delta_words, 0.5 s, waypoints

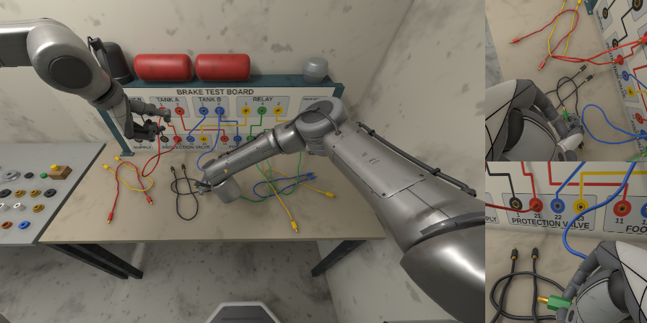R -175 654 455, -58 81 3, 5 0 100, 2, tips 18 37 122, 19 62 123, 7 48 68, -11 46 60. L -206 304 417, 70 56 44, 62 -78 1, 10, tips 17 -32 122, 18 -70 124, 7 -47 80, -11 -43 71. Base. Head -1 47. Camera 704, 0 73 68, 100 0 0

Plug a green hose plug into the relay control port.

R right 22 up 72 away 8 tipnear 2 cw 12 close 1t502521491i504481490m500500500r500500500 L right 0 close 1t501499500i500500500m500500499r500500500 B500500500
